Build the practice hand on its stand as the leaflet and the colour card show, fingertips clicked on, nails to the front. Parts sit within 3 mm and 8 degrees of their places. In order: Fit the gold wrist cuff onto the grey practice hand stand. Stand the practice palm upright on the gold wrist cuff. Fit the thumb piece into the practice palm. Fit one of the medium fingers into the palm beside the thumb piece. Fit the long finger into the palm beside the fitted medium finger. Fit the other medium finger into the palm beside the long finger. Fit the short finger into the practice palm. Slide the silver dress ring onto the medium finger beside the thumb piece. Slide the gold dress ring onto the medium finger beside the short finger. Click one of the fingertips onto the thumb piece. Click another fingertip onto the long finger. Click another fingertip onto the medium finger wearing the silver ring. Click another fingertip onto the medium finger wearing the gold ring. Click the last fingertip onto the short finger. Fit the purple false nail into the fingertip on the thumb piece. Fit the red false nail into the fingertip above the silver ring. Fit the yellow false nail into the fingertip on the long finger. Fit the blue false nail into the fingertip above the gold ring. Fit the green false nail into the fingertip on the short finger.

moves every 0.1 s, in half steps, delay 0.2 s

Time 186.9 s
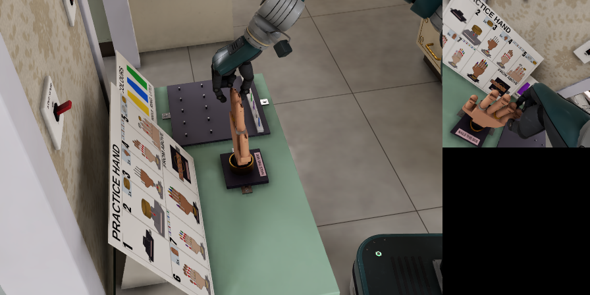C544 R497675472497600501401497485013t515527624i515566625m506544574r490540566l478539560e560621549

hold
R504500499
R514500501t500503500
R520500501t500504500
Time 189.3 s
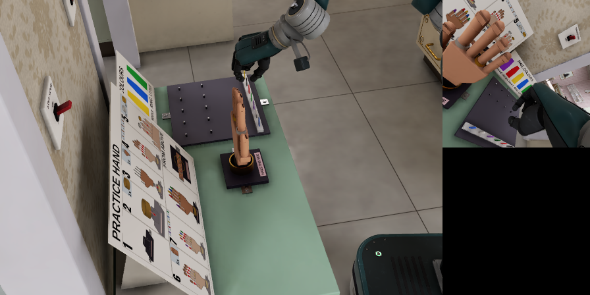C544 R508687502486594532401487493004t515533624i516560626m506544574r490540566l479539560e569621562

R516584547517506506500e489566518
R511572533511504506500e490562512
R508556517507502505500e491546508
R504530504
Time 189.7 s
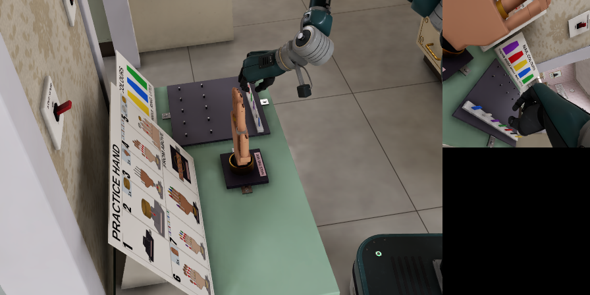C544 R511704514483588544401483496004t515533624i516560626m506544574r490540566l479539560e567631565

hold
hold
hold
hold
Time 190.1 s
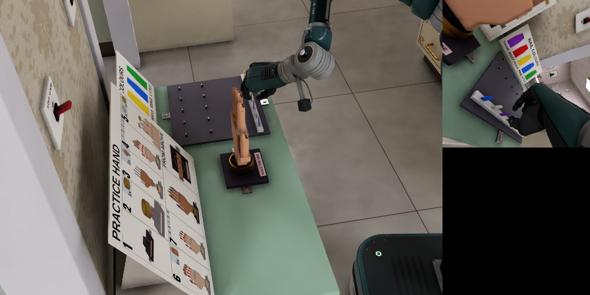C544 R511712517482586547402482496004t515533624i516560626m506544574r490540566l479539560e566637566

R500516497500500497500e498520504
R500530497500498497500e498538507
R500526497e500530508
R501508499e501512504
Re501504501
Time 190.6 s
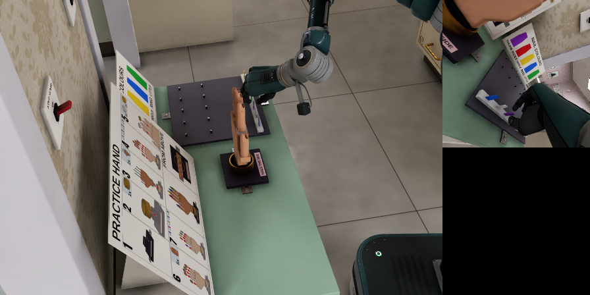C544 R511715516483587547402483496004t515533624i516560626m506544574r490540566l479539560e566641566

hold
Rt500504500i500497500
Rt500506500i500495500
Ri500494500
Rt500505500i500494500
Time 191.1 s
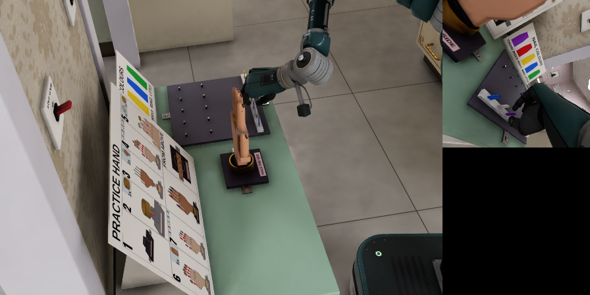C544 R511716516483587547402483496004t515533624i516560626m506544574r490540566l479539560e566642566

R503494497t500505500i501494500
R503468494
R503438489t501505498i501494498m500500499l500500499
R510418466t501509496i501490496m500500497r500500497l500500497e500456489
